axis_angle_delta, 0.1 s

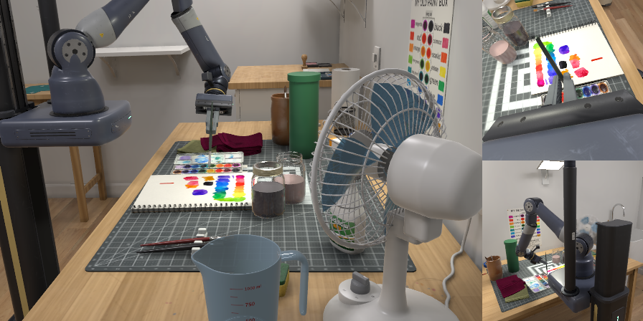R 430 60 143, -2 -79 -62, -99 -5 9, 7. Base. Camera 634 -1318 488, -8 95 -31, 100 7 -4

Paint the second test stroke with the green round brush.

position: 0.1 0.1 -0.4; gripper: 0.0
base: 0.0 0.0 0.0
